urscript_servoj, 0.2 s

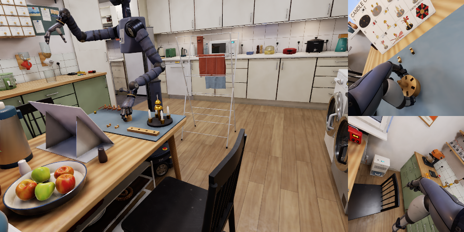R joints 85 19 -57 90 50 -103 54, 608 -59 1314, 0 0 -100, 100 1 0, 96, tips 15 -12 123, 21 106 124, 4 106 125, -13 107 122, -28 104 102. L joints -26 13 23 96 8 -42 22, 313 469 785, 0 0 -100, -81 -59 0, 52, tips 15 -12 125, 24 -79 126, 6 -79 125, -10 -40 62, -21 -39 56. Torso joints 866. Base. Camera 681 1790 1270, -46 -82 -35, -86 51 -7
servoj([1.4806, 0.3242, -0.9899, 1.5730, 0.8641, -1.7995, 0.9473]) # right
rq_move(0) # right
set_thumb([0.015, -0.012, 0.123]) # right
set_index([0.021, 0.106, 0.124]) # right
set_middle([0.004, 0.106, 0.125]) # right
set_ring([-0.013, 0.107, 0.122]) # right
set_little([-0.028, 0.104, 0.102]) # right
servoj([-0.4565, 0.2212, 0.3991, 1.6806, 0.1368, -0.7244, 0.3895]) # left
rq_move(118) # left
set_thumb([0.015, -0.012, 0.125]) # left
set_index([0.024, -0.079, 0.126]) # left
set_middle([0.006, -0.079, 0.125]) # left
set_ring([-0.010, -0.040, 0.062]) # left
set_little([-0.021, -0.039, 0.056]) # left
set_torso([0.866])
set_base([0.000, 0.000, 0.0000])

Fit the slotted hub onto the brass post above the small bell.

servoj([1.4805, 0.3252, -0.9894, 1.5759, 0.8645, -1.8008, 0.9485]) # right
servoj([-0.4970, 0.2421, 0.4223, 1.7692, 0.1724, -0.7859, 0.3913]) # left
rq_move(158) # left
set_thumb([0.016, -0.025, 0.123]) # left
set_index([0.023, -0.073, 0.125]) # left
set_middle([0.006, -0.073, 0.124]) # left
set_ring([-0.010, -0.041, 0.061]) # left
set_little([-0.020, -0.040, 0.055]) # left
set_base([0.000, 0.000, 0.0003])
